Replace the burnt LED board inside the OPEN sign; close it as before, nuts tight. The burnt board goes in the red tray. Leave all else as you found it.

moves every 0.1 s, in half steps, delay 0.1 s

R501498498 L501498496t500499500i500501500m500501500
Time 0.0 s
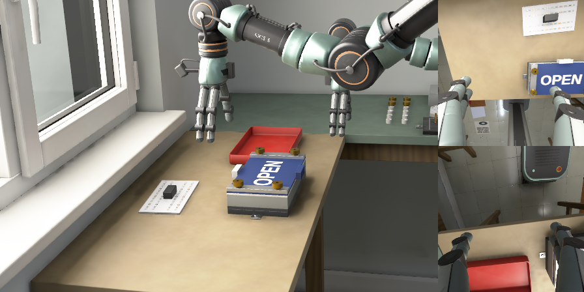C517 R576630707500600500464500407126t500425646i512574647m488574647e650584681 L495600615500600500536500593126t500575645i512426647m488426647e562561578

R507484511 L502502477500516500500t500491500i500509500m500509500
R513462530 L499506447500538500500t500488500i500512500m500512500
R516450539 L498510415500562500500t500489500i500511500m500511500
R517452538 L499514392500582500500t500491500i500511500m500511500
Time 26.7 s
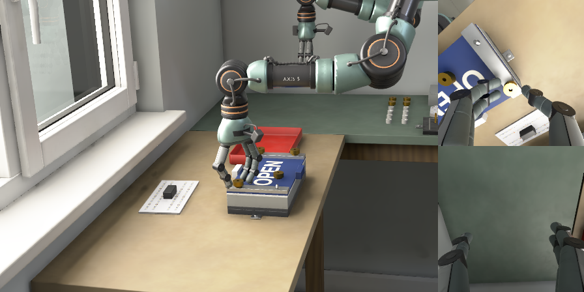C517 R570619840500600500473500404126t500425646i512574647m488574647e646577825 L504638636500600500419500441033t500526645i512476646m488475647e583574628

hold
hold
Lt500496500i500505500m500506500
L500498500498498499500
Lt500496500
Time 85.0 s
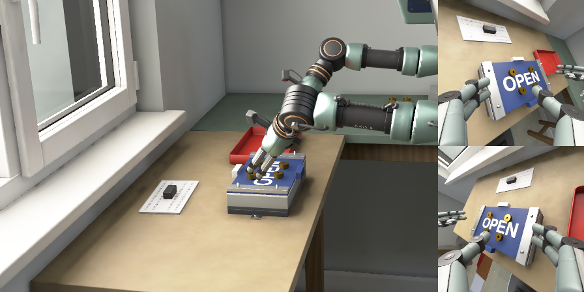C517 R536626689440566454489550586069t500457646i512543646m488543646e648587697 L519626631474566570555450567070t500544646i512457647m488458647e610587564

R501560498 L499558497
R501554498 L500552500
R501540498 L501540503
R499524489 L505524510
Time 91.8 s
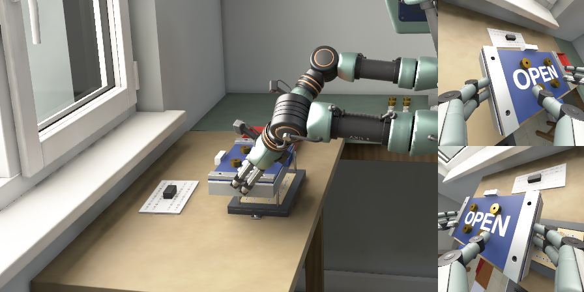C517 R525625659439567458490546588070t500456646i512543646m488543646e637587661 L510625609469567568555454570070t500544646i512457647m488457646e605587547

Li500530496 B501510500
B501510500
B501511500
B501511500
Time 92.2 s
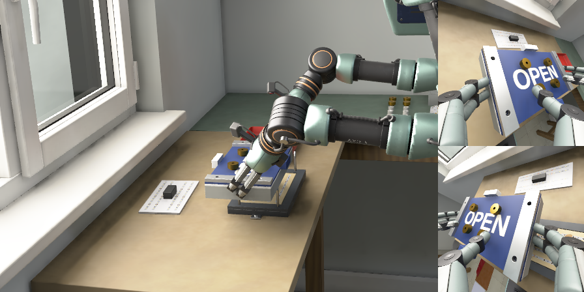C517 R523625654439567458490546588070t500456646i512543646m488543646e636587657 L509625604469567568555454570070t500544646i512457647m488457646e603587543

Li500530495 B501510500
B501509500
Li500529495m500531495 B501509500
Ri500468495 B501510500
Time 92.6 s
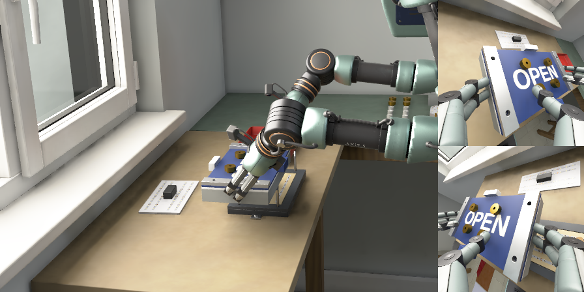C517 R521625650439567458490546588070t500456646i512543646m488543646e634587653 L507625600470567568555454570070t500544646i512457647m488457646e602587539

B501509500
B501508500
B500507500
B500506500
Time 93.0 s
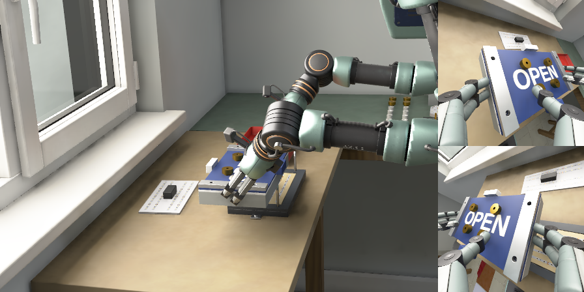C517 R520625646439567458490546588070t500456646i512543646m488543646e633587649 L506625597470567568555454570070t500544646i512457647m488457646e600587535

B500505500
B501504500
hold
B500502500
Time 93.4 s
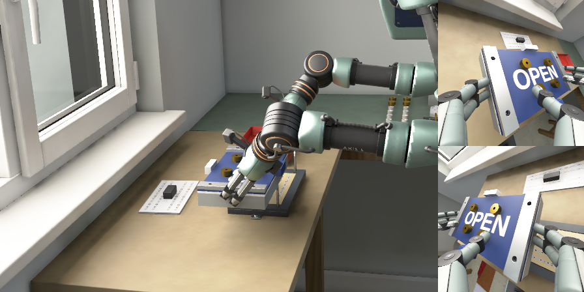C517 R519625645439567458490546588070t500456646i512543646m488543646e632587647 L505625595469567568555454570070t500544646i512457647m488457646e599587533

Li500528495
hold
B500501500
B501502500
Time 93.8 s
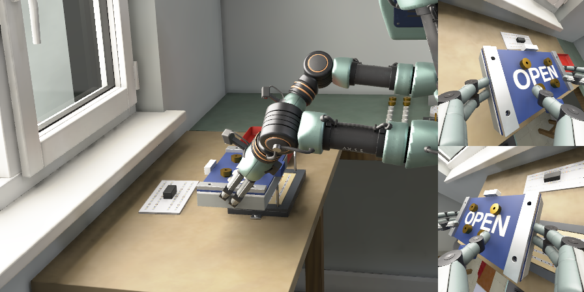C517 R519625644439567458490546588070t500456646i512543646m488543646e632587647 L505625594469567568555454570070t500544646i512457646m488457646e599587533

B501504500
Li500528496 B501505501
B500506501
B500506500
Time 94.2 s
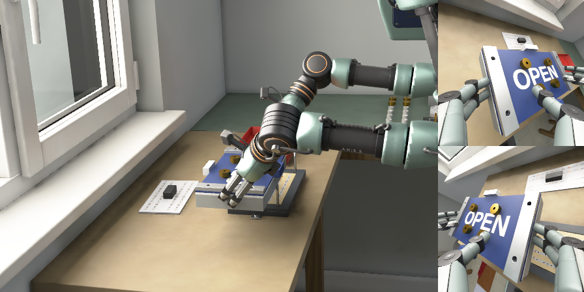C517 R518625642439567458490546588070t500456646i512543646m488543646e631587645 L504625592469567568555454570070t500544646i512457646m488457646e599587531

Ri500467495 Lm500530495 B501507499
Li500527496 B501508500
B501509500
B501509500
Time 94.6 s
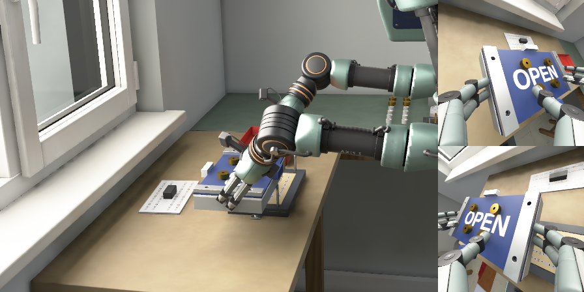C517 R517625640439567458490546588070t500456646i512543646m488543646e630587642 L503625590469567568555454570070t500544646i512457646m488457646e598587528

B501510500
B501510500
B501510500
Rm500471496 B501510500
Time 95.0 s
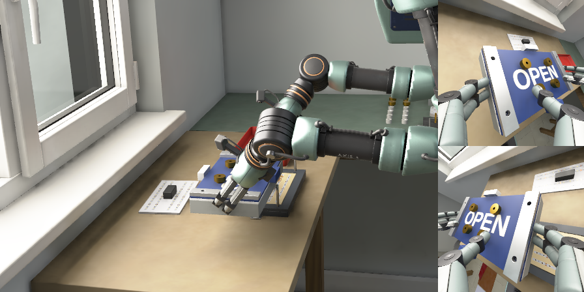C517 R515625635439567458490546588069t500456646i512543646m488543646e628587637 L501625585469567568555454570070t500544646i512457646m488457646e596587523

B501511500
Ri500468495 B501511500
B501510500
B501509500
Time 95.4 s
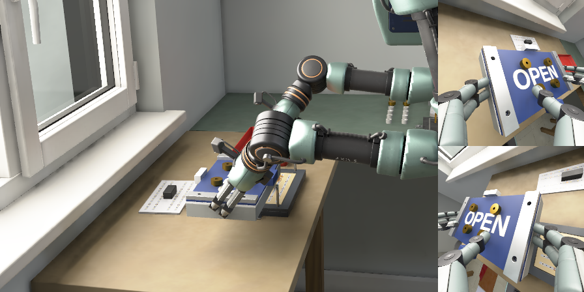C517 R514625631439567458490546588069t500456646i512543646m488543646e626587634 L500625581469567568555454570070t500544646i512457646m488457646e594587520

B501509500
B501509500
Li500526497 B501508500
B501507500
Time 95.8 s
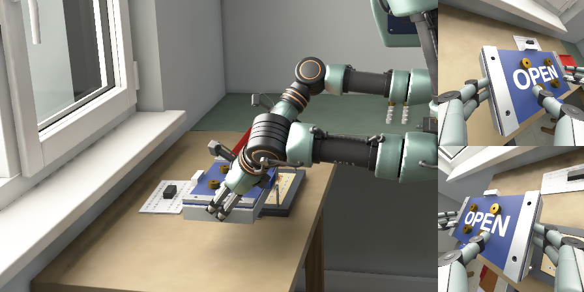C517 R512625628439567458490546588069t500456646i512543646m488543646e625587630 L498625578469567568555454570070t500544646i512457646m488457646e593587516

B500506500
B500506500
B501505500
B501503500
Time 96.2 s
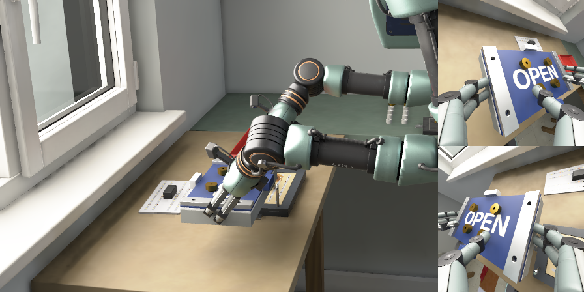C517 R511625625439567458490546588069t500456646i512543646m488543646e624587627 L497625575469567568555454570070t500544646i512457647m488457646e592587513

B500502500
hold
B500504500
B501512501
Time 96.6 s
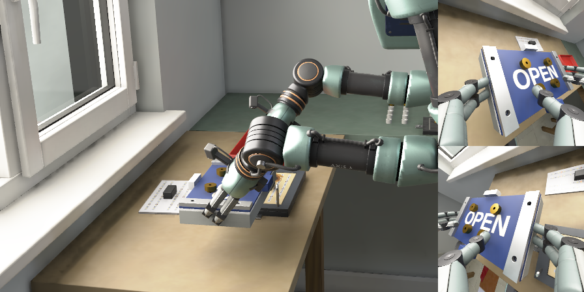C517 R511625624439567458490546588069t500456646i512543646m488543646e623587626 L497625574470567568555454570070t500544646i512457647m488457646e591587512

Lm500530496 B502521501
B503521500
hold
Li500527496
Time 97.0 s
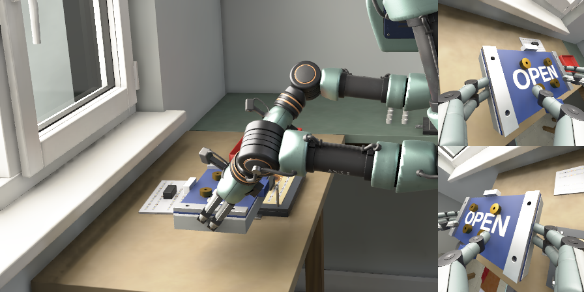C517 R508625616439567458490546588069t500456646i512543646m488543646e621587620 L494625566469567568555454570071t500544646i512457647m488456647e589587506

Li500527496m500530495
Rm500472496
hold
hold
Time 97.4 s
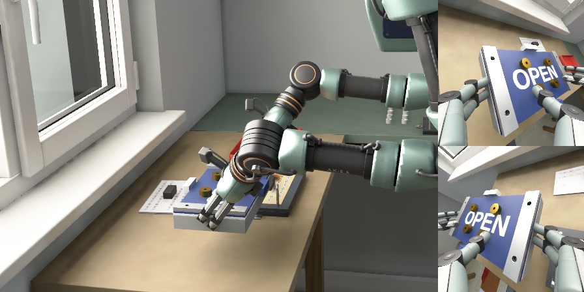C517 R509625618438567458490546588069t500456646i512543646m488543646e621587620 L494625569469567568555455570071t500544646i512456647m488456647e589587506

Lm500531495
hold
hold
hold
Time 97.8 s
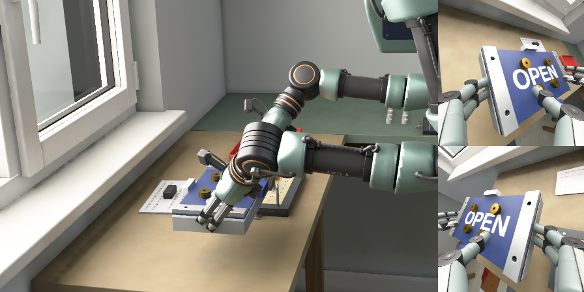C517 R508625617439567458490546588069t500456646i512543646m488543646e621587620 L494625567469567568555454570071t500544646i512456647m488456647e588587506

hold
hold
hold
hold
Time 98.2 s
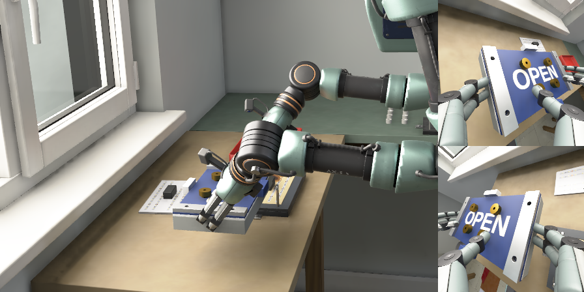C517 R508625617439567458490546588069t500456646i512543646m488543646e621587620 L494625567469567568555454570071t500544646i512456647m488456647e588587506

Li500528495m500531494
hold
hold
hold
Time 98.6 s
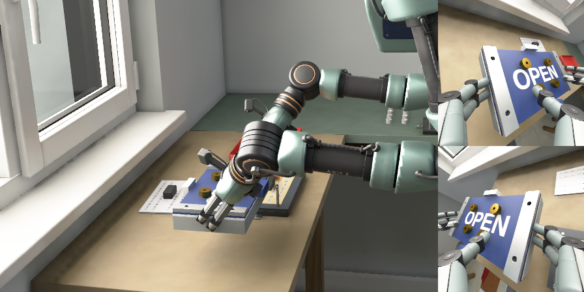C517 R508625617439567458490546588070t500456646i512543646m488543646e621587620 L494625567469567568555454570070t500544646i512457646m488457646e588587506

hold
R471494479 L483492524
R449494482 L459492526m500530495
R433492485 L445492530i500526496
R429494486 L441494530508504496500
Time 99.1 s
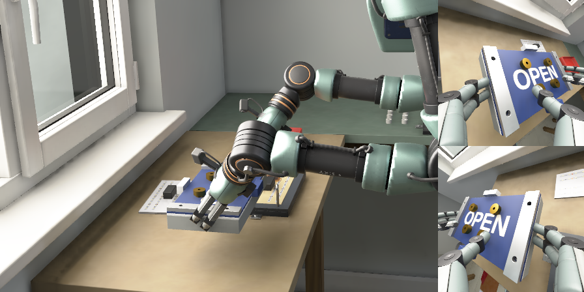C517 R504625618438567458490546588070t500456646i512543646m488543646e616588620 L490625568469567568555454570070t500544646i512458646m488458646e583588506

R431494485 L441492528
R434494483490496503500 L443492529i500526497
R434496483 L445496530
R433504485491496501500i500469496 L445504530i500525497
